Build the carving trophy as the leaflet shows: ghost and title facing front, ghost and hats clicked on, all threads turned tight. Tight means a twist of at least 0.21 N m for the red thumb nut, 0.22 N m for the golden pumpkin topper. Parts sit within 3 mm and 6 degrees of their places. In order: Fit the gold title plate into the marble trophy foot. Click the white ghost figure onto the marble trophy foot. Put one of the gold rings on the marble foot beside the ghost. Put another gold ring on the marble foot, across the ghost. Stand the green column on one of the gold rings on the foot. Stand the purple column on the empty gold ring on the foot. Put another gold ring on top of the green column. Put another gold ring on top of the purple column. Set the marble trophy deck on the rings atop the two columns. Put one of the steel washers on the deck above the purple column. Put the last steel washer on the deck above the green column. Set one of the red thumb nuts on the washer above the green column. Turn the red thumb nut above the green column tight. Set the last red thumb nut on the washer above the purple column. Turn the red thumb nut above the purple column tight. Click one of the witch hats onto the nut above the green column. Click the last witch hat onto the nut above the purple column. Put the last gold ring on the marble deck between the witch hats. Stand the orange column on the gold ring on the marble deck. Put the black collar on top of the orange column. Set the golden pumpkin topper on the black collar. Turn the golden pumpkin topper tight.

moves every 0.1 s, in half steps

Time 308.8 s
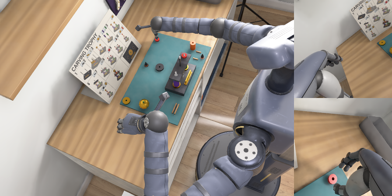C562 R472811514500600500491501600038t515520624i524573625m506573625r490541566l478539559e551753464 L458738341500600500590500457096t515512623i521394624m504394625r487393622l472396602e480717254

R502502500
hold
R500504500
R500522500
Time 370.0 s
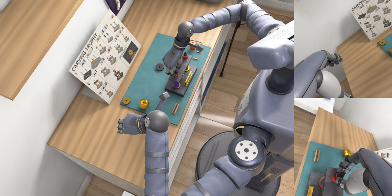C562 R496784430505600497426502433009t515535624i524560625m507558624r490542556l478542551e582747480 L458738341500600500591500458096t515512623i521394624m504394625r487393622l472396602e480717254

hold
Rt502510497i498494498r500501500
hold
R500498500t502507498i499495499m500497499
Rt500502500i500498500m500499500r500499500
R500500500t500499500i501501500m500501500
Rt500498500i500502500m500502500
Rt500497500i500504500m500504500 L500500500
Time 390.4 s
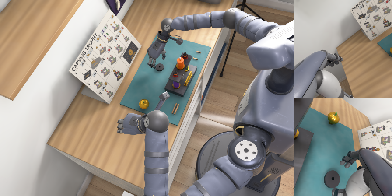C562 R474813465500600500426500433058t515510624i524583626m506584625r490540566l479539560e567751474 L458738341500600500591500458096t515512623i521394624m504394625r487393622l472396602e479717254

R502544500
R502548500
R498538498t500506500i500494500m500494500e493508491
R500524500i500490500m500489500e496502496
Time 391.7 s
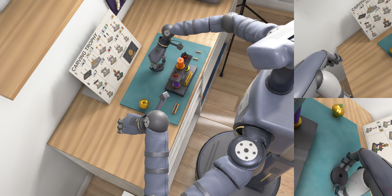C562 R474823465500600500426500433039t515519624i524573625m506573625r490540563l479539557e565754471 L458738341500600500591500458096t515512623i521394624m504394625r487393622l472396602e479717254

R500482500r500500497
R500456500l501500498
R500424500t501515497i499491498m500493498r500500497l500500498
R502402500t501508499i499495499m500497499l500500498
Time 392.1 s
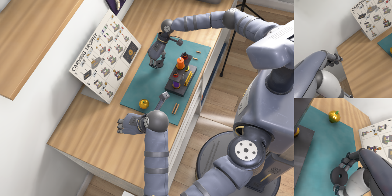C562 R474811465500600500426500433039t515519624i524573625m506572625r490540560l479540554e566751474 L458738341500600500591500458096t515512623i521394624m504394625r487393622l472396602e479717254

R500390500t501507499r500501497l500500498
R500388500l500501498
R509392491500500500500t500510499m500496499r500501498e516456523
R523398482t500511498i499494499r500501499e526454526
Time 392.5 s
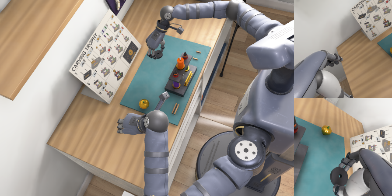C562 R475788464500600500426500433040t515518624i524573625m506573625r490541557l478541552e569742479 L458738341500600500591500458096t515512623i521394624m504394625r487393622l472396602e479717254

R540408469t500512498l500501499
R555416458r499501499
R564428451t501512498i499493499m500495499r499501499
R568438445t501514498i499492499m500494498r500501499
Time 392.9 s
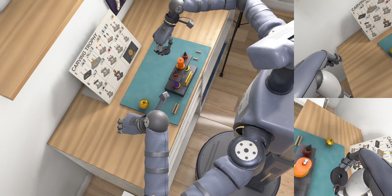C562 R487771454500600501426500433040t515518624i524573625m506573625r490542556l478542551e579735484 L458738341500600500591500458096t515512623i521394624m504394625r487393622l472396602e479717254

R573450441t501516497i499491499m500493498r500502499
R575462442
R562482453t501514498i499492499m500494499
R540504469t501512498i499493499m500495499
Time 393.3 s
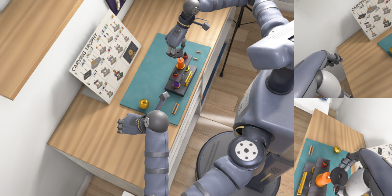C562 R501765443500600501426500433039t515518624i524573626m506573625r490543556l478542551e590731486 L458738341500600500591500458096t515512623i521394624m504394625r487393622l472396602e479717254

R521512484t501511499i499494499
Rt501506499i500496499m500498499
Rt501505499r500499501
Ri500497499r500499502l501500501
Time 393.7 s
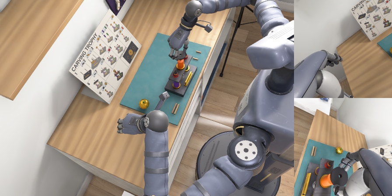C562 R503766442500600500426500433041t516517624i524573625m506573625r490543556l478542551e593731486 L458738341500600500591500458096t515512623i521394624m504394625r487393622l472396602e479717254

Rt500508499i499496499l501499502
R498506500498500500500t501512498i499494499m500496499l500500501
R496516500t501517497i499491498m500493498
R498516500498500498500t501520496i499489498m500491498r500501499l500501499
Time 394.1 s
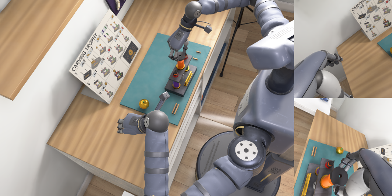C562 R503768442500600499426500433039t516519624i524573625m506572625r490542558l478541552e592731486 L458738341500600500591500458096t515512623i521394624m504394625r487393622l472396602e479717254

hold
R500500500t501513498i499493499m500495499r500501498l500500499
Rt501511499m500496499
Rt501509499i499494499m500497499
R500504500i499495499
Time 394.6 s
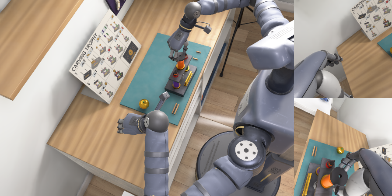C562 R503768442501600499426500433040t515518624i524573625m506572625r490543556l478542551e592732486 L458738341500600500591500458096t515512623i521394624m504394625r487393622l472396602e479717254

R500510500t500508499
R500518500i499496499m500498499
R500522500e504498500
R500522500l501500500
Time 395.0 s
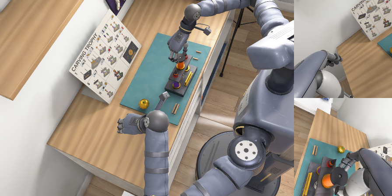C562 R502772442501600499426500433040t515518624i524573625m506573625r490543556l478542551e592732486 L458738341500600500591500458096t515512623i521394624m504394625r487393622l472396602e479717254

R500518500t501510498i499494499m500496499
R502512500t501512498m500495499
Ri499493499
R500500500t501514498i499492499m500494499
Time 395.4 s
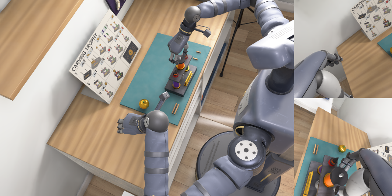C562 R503774442501600499426500433039t515519624i524573625m506573625r490543556l478542551e593732486 L458738341500600500591500458096t515512623i521394624m504394625r487393622l472396602e480717254

Rt501512498i499493499m500495499
Rt501511498m500496499
R500500500t500505499i500497499m500498499
R500502500t500499500i500501500m500501500
Rt500498500i500502500m500502500
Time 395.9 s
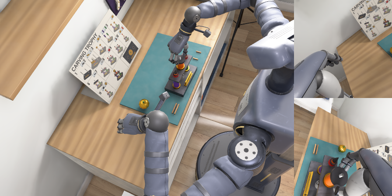C562 R503775442501600499426500433042t515517624i524574625m506574625r490543556l478542551e593733486 L458738341500600500591500458096t515512623i521394624m504394625r487393622l472396602e480717254

Rt500497500i500503500m500503500
Rt500496500i500504500m500504500
Rt500494500i500507500m500507500r500499502l500499501
Rt500496500m500506500r500498506l500499503
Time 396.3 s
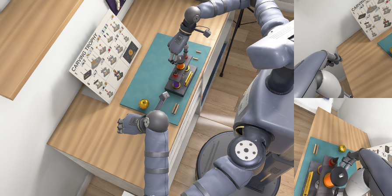C562 R503775442501600499426500433053t515512624i524580625m506579625r490543557l478541552e593733486 L458738341500600500591500458096t515512623i521394624m504394625r487393622l472396602e480717254

Rr500498504l500499503
Rr500497504l501498506
Rr500498504l500499503
Rl500500503
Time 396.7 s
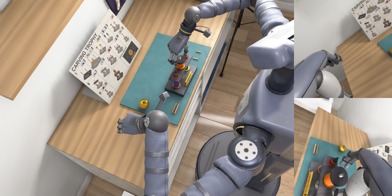C562 R503775442501600499426500433056t515511624i524582625m506582625r490539563l478539557e593733486 L458738341500600500591500458096t515512623i521394624m504394625r487393622l472396602e480717254

Rl500500502
Rr500500502
hold
Rt500499500i500502500m500502500r500501501l501500501
R498482500t500494500i500506500m500506500r500501501
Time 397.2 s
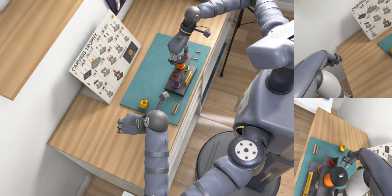C562 R503775442501600499426500433057t515511624i524583625m506583625r490540565l479539559e593733486 L458738341500600500591500458096t515512623i521394624m504394625r487393622l472396602e480717254

R496458498500496500500m500506500
R475448480500492500500
R447452460500486500500
R426474446500482500500
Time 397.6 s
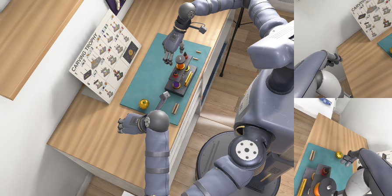C562 R495764437501600499431500428068t515505624i524588625m506588625r490540566l479539559e584732485 L458738341500600500591500458096t515512623i521394624m504394625r487393622l472396602e480717254

R416498441500482500500
R416520439500482500500
R420532442500482502500
R424540444502482502500
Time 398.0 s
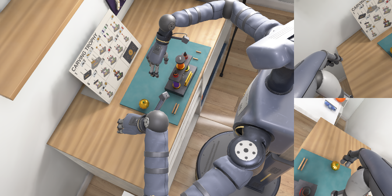C562 R477769424501600499441500419068t515505624i524588625m506588625r490540566l479539559e561737478 L458738341500600500591500458096t515512623i521394624m504394625r487393622l472396602e479717254

R426546444502482502500e419516452
R428556446500482502500
R432562451500484502500
R437570455500484502500
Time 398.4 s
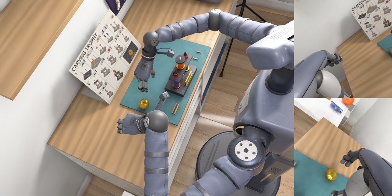C562 R462781413501600499452500412068t515505624i524588625m506588625r490540566l479539559e545742466 L458738341500600500591500458096t515512623i521394624m504394625r487393622l472396602e479717254

R443576460500482502500
R454582466500482502500
R466586473502482502500
R479574484502486502500
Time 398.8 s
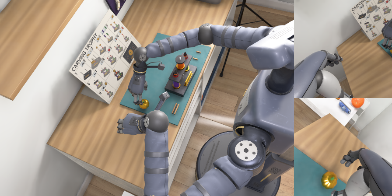C562 R453799406501600500465500406068t515505624i524588625m506588625r490540566l479539559e534748452 L458738341500600500591500458096t515512623i521394624m504394625r487393622l472396602e479717254

R488552493500488502500
R496530500
hold
R502500500
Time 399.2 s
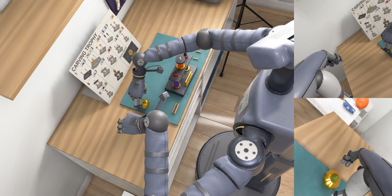C562 R452805406500600499469500405068t515505624i524588625m506588625r490540566l479539559e532750448 L458738341500600500591500458096t515512623i521394624m504394625r487393622l472396602e479717254

hold
R500500500
R500518502
R500542502502498500500
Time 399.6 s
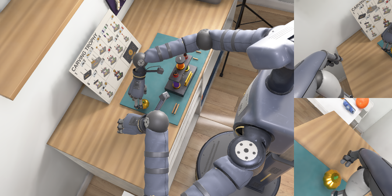C562 R452807406500600500468500405068t515505624i524588625m506588625r490540566l479539559e533751447 L458738341500600500591500458096t515512623i521394624m504394625r487393622l472396602e479717254

R502554500e497514484
R502550498t500504500i500498500m500498500e497512484
R500534500t500512500i500490500m500490500
R500520500t500505500i500498500m500498500
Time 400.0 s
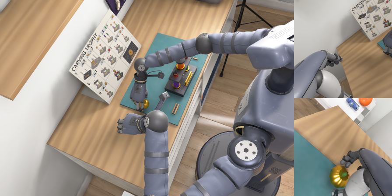C562 R452816406500600500469500405056t515512624i524583625m506583625r490540566l479539559e532753444 L458738341500600500591500458096t515512623i521394624m504394625r487393622l472396602e480717254

R500508500t500501500i500499500m500499500
Rt500503500i500495500m500495500
R500500500i500495500m500495500
Ri500495500m500495500
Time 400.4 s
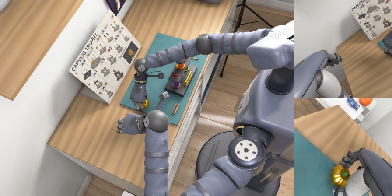C562 R452817406500600500469500405051t515514624i524580625m506580625r490540566l479539559e532754443 L458738341500600500591500458096t515512623i521394624m504394625r487393622l472396602e480717254

Ri500499500m500499500
Rt501511499i499495499m500495499r500500498l500500499
Rt501519497i499491499m500491498r500500497l500500497
R500482500t501522496i499489498m500490497
R500458500t501522496i499488498m500488497r500500497
R500430500r500500497l501501498
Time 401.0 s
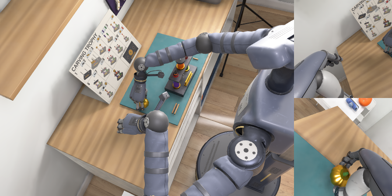C562 R452813406500600500469500405047t515516624i524578625m506578625r490540563l479539557e532752445 L458738341500600500591500458096t515512623i521394624m504394625r487393622l472396602e480717254

R502408500500498500500t502522496l501501498
R506398504500494500500t502521496i499489499m500490498r500500497l500501498e499456534
R515400511498490500500
R530406522498488500500t502520496i499490499r500500497l500500498
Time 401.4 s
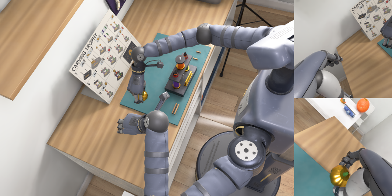C562 R453793407499600500473500404047t515516624i524578625m506578625r491540559l479541554e533745452 L458738341500600500591500458096t515512623i521394624m504394625r487393622l472396602e479717254

R546414532500488498500t502519497m500491498
R557424540500488498500t502518497i499491499r499501498l500501498
R563432547500488500500t502517497l500501498
R568440551500488500500i499492499m499492498
